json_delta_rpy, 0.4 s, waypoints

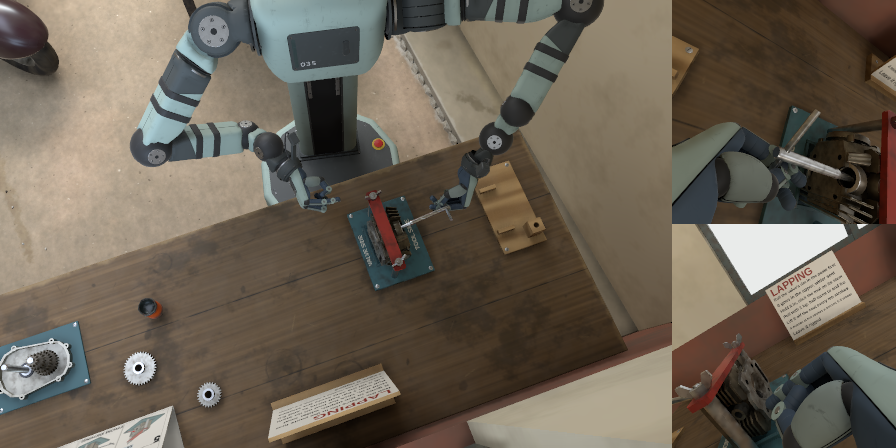R 377 -15 101, 28 95 -17, 96 -29 -1, 0, tips 17 37 67, 15 40 104, 5 37 62, -8 34 55. L 430 200 115, 17 -95 -28, -55 -32 77, 0, tips 12 -52 97, 18 -35 102, 4 -24 94, -9 -37 46. Base. Camera 834 -45 1335, -31 2 -95, 13 99 -2

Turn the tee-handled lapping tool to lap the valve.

{"right": {"position": {"x": 0.8, "y": 0.6, "z": -0.2}, "rotation": {"roll": -0.7, "pitch": 0.0, "yaw": 0.1}, "thumb": {"thumb_x": 0.3, "thumb_y": -0.2, "thumb_z": 0.2}, "index": {"index_x": 0.2, "index_y": -0.6, "index_z": -0.2}, "middle": {"middle_x": 0.0, "middle_y": 0.0, "middle_z": -0.1}, "ring": {"ring_x": 0.0, "ring_y": 0.0, "ring_z": -0.1}}, "left": {"position": {"x": 13.9, "y": 12.2, "z": -11.1}, "rotation": {"roll": 18.9, "pitch": -43.9, "yaw": -21.4}, "thumb": {"thumb_x": 7.1, "thumb_y": -19.9, "thumb_z": -15.6}, "index": {"index_x": -4.1, "index_y": 13.9, "index_z": -8.4}, "middle": {"middle_x": -0.7, "middle_y": 0.6, "middle_z": -1.2}, "ring": {"ring_x": 0.1, "ring_y": 0.5, "ring_z": 0.3}}, "base": {"forward": 0.1, "left": -0.2, "turn_left": -0.1}}
